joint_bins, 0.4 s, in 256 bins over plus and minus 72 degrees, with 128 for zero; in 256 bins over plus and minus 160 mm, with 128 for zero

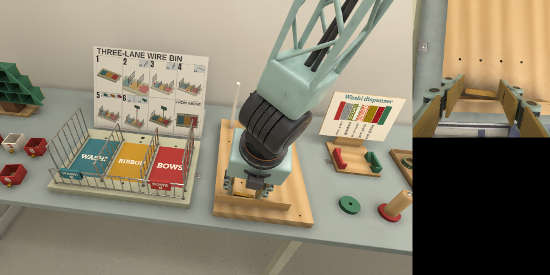R joints -18 35 135 -77 15 141, 603 96 48, 18 -20 -96, -74 -67 0, 66. Torso joints 143. Camera 373 439 603, 57 -46 -68, -59 -80 6

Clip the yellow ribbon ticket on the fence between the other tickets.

128 128 128 128 128 128 66 128
